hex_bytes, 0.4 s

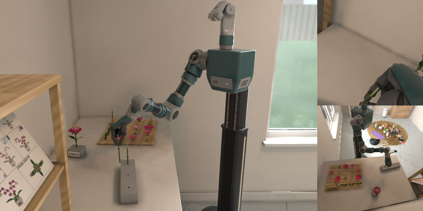R -191 555 1262, -1 98 -21, -100 0 5, 0, tips 15 40 124, 16 55 125, 7 45 63, -10 42 56, -22 42 51. Base. Camera 727, 0 28 96, 100 0 0

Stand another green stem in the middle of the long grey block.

B106118BC803810802FFF800800800800800800800800800800800800800800800800800800
